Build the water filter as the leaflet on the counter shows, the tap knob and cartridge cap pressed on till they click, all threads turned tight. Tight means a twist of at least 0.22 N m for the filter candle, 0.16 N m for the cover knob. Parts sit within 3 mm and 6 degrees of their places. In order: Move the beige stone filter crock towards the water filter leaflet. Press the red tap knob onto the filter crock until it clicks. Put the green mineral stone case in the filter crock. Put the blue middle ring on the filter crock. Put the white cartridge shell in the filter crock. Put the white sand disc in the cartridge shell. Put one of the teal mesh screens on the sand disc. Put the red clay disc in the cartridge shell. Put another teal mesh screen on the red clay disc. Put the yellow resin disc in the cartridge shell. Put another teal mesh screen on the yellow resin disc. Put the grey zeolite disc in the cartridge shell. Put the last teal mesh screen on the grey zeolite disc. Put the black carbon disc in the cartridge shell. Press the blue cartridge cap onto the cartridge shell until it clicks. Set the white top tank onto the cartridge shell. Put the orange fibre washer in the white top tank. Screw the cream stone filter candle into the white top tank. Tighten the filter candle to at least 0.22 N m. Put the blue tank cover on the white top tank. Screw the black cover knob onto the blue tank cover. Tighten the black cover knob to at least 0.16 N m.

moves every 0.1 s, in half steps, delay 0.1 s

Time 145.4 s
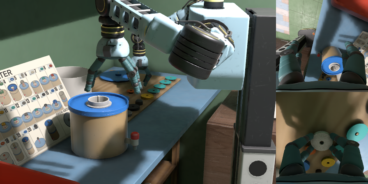C518 R502648736500600500600500509038t519473630i519527631m481526631r481471631e567561714 L483586522500600500401500513112t518566631i519434631m481434631r481566631e529550464

R471448373e510500500
R469454364e497500503
R470456360e483502502
R468458358e474504505
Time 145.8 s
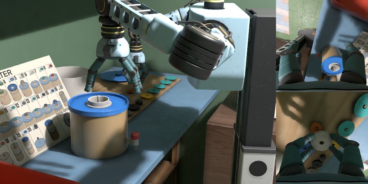C518 R497639717500600501600500509038t519474630i519527631m481526631r481471631e570560714 L483586522500600500401500513112t518566631i519434631m481434631r481566631e529550464

R470458358
R470458358
R470458358i500487497m500492498
R470458358
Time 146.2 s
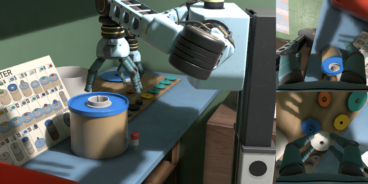C518 R492633695500600501600500509037t519474630i519527631m481525630r481471631e565561715 L483586522500600500401500513112t518566631i519434631m481434631r481566631e529550464

R470458358
R470458358
R470458358e388504486
R470458358e384498478
